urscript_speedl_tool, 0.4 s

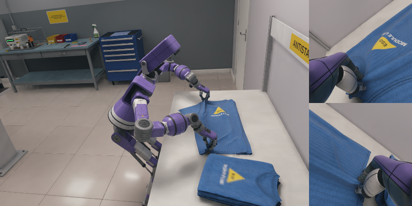R 229 895 1096, -1 100 0, 98 1 -19, 0, tips 15 37 124, 21 51 126, 6 50 125, -12 47 122. L 309 895 1674, 0 100 0, -98 0 19, 0, tips 15 -36 125, 22 -51 126, 3 -51 125, -13 -48 122. Base. Camera 939, -5 46 89, 99 11 0

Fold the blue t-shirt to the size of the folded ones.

speedl(in_tool([-0.001, 0.080, -0.089, 0.00, 0.00, 0.00]), a=5) # right
rq_move(255) # right
set_thumb([0.000, 0.000, 0.000]) # right
set_index([0.000, 0.000, 0.000]) # right
set_middle([0.000, 0.000, 0.000]) # right
set_ring([0.000, 0.000, 0.000]) # right
speedl(in_tool([-0.001, -0.080, -0.088, -0.02, 0.00, 0.00]), a=5) # left
rq_move(255) # left
set_thumb([0.000, 0.000, 0.000]) # left
set_index([0.000, 0.000, 0.000]) # left
set_middle([0.000, 0.000, 0.000]) # left
set_ring([0.000, 0.000, 0.000]) # left
set_base([0.000, 0.000, 0.000])
